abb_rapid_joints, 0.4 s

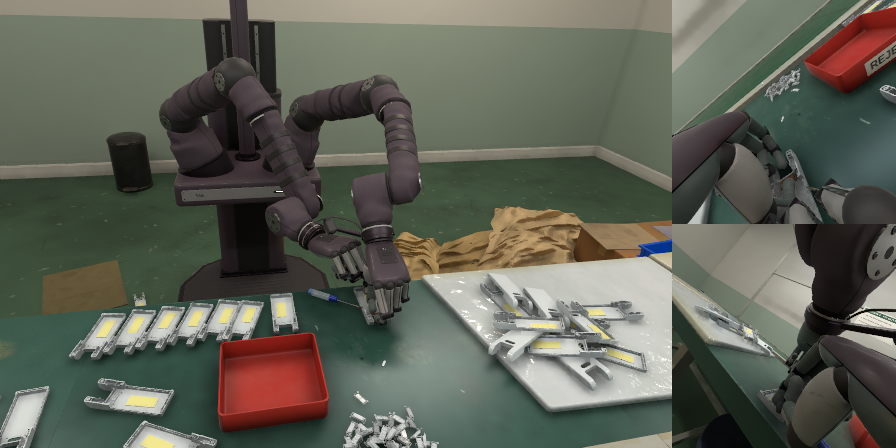R joints -41 70 -15 86 -2 -43 -1, 733 221 14, 54 40 -74, 60 43 67, 0, tips 22 47 89, 16 43 140, 7 35 80, -9 32 71, -22 31 63. L joints 19 57 23 61 118 -26 -153, 814 223 1, 12 0 -99, -99 -1 -12, 4, tips 17 -26 123, 16 -56 123, 7 -35 79, -9 -33 70, -22 -32 62. Torso joints 393. Camera 1470 -10 574, -86 19 -47, 20 98 3
T_ROB_R: MoveAbsJ [-40.7,70.2,-14.8,85.6,-1.6,-42.8,-1.4], vmax, fine, tool0;
T_ROB_R: g_MoveTo 0.0;
T_ROB_R: Set_thumb [21.7,46.5,89.3];
T_ROB_R: Set_index [15.5,42.6,140.4];
T_ROB_R: Set_middle [6.8,35.4,80.0];
T_ROB_R: Set_ring [-9.0,32.4,70.5];
T_ROB_R: Set_little [-22.4,31.4,63.0];
T_ROB_L: MoveAbsJ [19.4,57.2,22.8,61.2,117.8,-25.6,-153.5], vmax, fine, tool0;
T_ROB_L: g_MoveTo 4.1;
T_ROB_L: Set_thumb [16.6,-26.2,122.8];
T_ROB_L: Set_index [16.4,-56.0,122.9];
T_ROB_L: Set_middle [6.5,-34.5,79.3];
T_ROB_L: Set_ring [-9.2,-32.5,70.0];
T_ROB_L: Set_little [-21.8,-31.7,62.3];
Set_torso [393.0];

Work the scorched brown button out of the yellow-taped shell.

T_ROB_R: MoveAbsJ [-40.4,71.4,-14.8,85.5,-1.5,-41.6,-1.5], vmax, fine, tool0;
T_ROB_R: Set_thumb [21.6,46.4,89.3];
T_ROB_R: Set_index [21.4,19.9,126.9];
T_ROB_R: Set_middle [6.8,35.5,79.9];
T_ROB_R: Set_ring [-9.0,32.4,70.4];
T_ROB_R: Set_little [-22.2,31.2,63.0];
T_ROB_L: MoveAbsJ [19.4,57.4,23.1,60.5,118.0,-25.8,-154.0], vmax, fine, tool0;
T_ROB_L: g_MoveTo 0.3;
T_ROB_L: Set_thumb [17.1,-33.8,120.7];
T_ROB_L: Set_index [16.2,-55.4,122.7];
T_ROB_L: Set_middle [6.1,-35.2,79.4];
T_ROB_L: Set_ring [-9.3,-32.5,70.1];
T_ROB_L: Set_little [-21.8,-31.7,62.4];
Set_torso [392.1];
